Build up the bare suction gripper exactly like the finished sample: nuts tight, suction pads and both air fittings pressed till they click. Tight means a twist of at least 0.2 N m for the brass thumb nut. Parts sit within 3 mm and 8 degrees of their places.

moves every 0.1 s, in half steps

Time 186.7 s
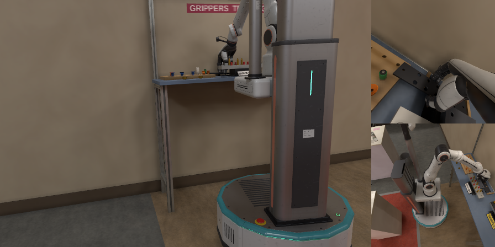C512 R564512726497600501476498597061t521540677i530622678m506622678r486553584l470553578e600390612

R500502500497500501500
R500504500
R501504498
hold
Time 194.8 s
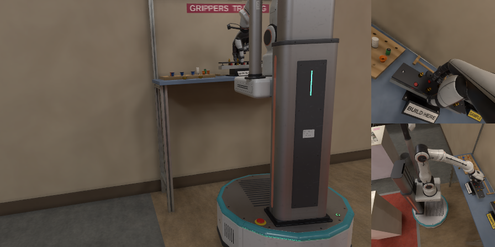C512 R587496700508600501487500599052t516543679i530615678m505618680r486553584l470553578e609383577

R500510500
R501510498
R501508498
R501498498
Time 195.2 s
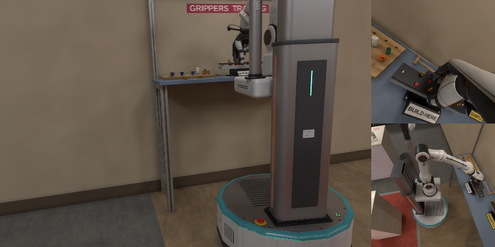C512 R586497700508600502487499599052t516542679i530614678m505618680r486553584l470553578e609383578

Rt507508497
Rt510505498
Rt513504499
Rt515513498
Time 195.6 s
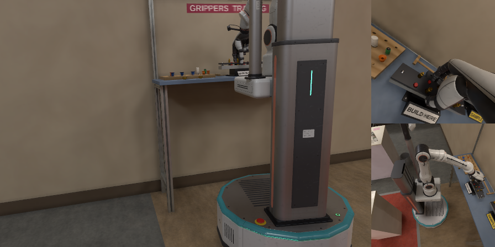C512 R586497701508600502486499599054t522537679i530611678m506614679r486553584l470553578e609383578

Rt514521496
Rt509528494
R501502494
R501506494
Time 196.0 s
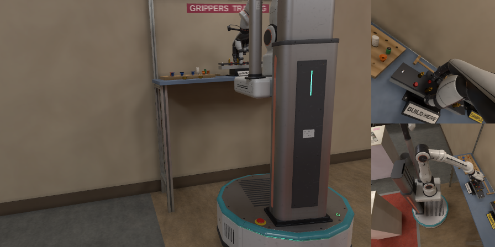C512 R587497700508600502485499599053t524539679i531612678m506615679r486553584l470553578e609383578

Rt495518496
Rt491519495
Rt489523494
Rt490526493
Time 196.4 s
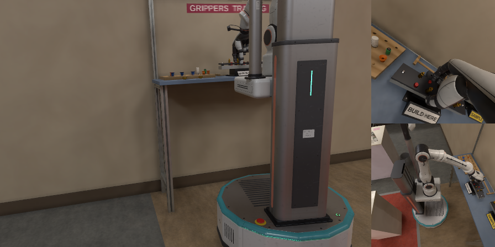C512 R586497700508600503487498599053t519539679i530612678m505615679r486553584l470553578e609383578

Rt489503497i500513500m500511500
Rt492493497i500517500m500514500
Rt500492496i500517499m501515500
R503506499t511484499i500517499m501515500
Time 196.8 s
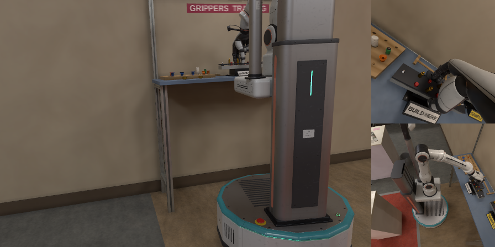C512 R586497700508600503487498599073t513534676i530629678m505628679r486553584l470553578e609383577

Rt510489501i500505499m501510500
Rt505495503i500496501m500503501
Ri500491501m499492502
Rt500503502i500493501m499490502
